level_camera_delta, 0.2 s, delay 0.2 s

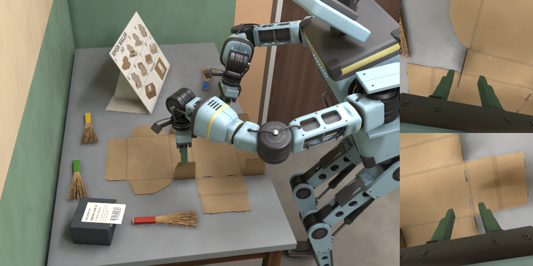R 102 953 1415, -22 97 -4, -14 1 99, 47. L -30 959 1157, 4 100 0, -13 0 99, 47. Base. Camera 1062, 1 60 80, 100 -2 0

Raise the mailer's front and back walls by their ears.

R577507525498501509505 L491502487500500501505 B500500500
